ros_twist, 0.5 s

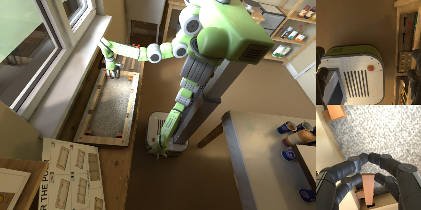R 521 -119 832, -15 3 -99, 27 96 -1, 0, tips 18 -6 146, 18 7 146, -18 16 147, -18 -17 147. L 148 349 572, 0 0 -100, 99 -11 0, 126, tips 18 74 147, 18 -74 147, -18 -74 147, -18 74 147. Base. Camera 276 654 1636, -9 -57 -82, -99 -5 14

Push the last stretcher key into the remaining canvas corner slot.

right_twist: {linear: {x: 0.003, y: 0.011, z: -0.025}, angular: {x: 0.00, y: 0.01, z: -0.01}}
right_gripper: {position: 0.000}
right_thumb: {thumb_x: 0.000, thumb_y: 0.000, thumb_z: 0.000}
right_index: {index_x: 0.000, index_y: 0.000, index_z: 0.000}
right_middle: {middle_x: 0.000, middle_y: 0.000, middle_z: 0.000}
right_ring: {ring_x: 0.000, ring_y: 0.000, ring_z: 0.000}
left_twist: {linear: {x: 0.000, y: 0.000, z: 0.000}, angular: {x: 0.00, y: 0.00, z: 0.00}}
left_gripper: {position: 0.126}
left_thumb: {thumb_x: 0.000, thumb_y: 0.000, thumb_z: 0.000}
left_index: {index_x: 0.000, index_y: 0.000, index_z: 0.000}
left_middle: {middle_x: 0.000, middle_y: 0.000, middle_z: 0.000}
left_ring: {ring_x: 0.000, ring_y: 0.000, ring_z: 0.000}
cmd_vel: {linear: {x: 0.000, y: 0.000}, angular: {z: 0.000}}
